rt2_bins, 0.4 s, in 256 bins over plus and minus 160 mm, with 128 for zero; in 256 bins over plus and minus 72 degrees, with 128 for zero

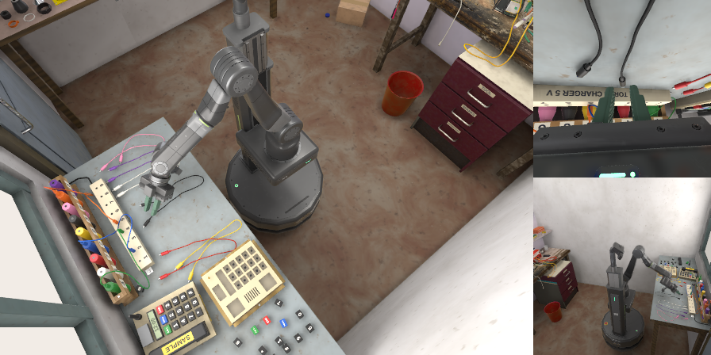R 53 -590 44, 26 -66 -70, 93 37 0, 21. Base. Camera 617 -469 1155, -34 23 -91, 60 80 -2

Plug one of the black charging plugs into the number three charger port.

0 137 105 115 128 129 128 206 128 128 128
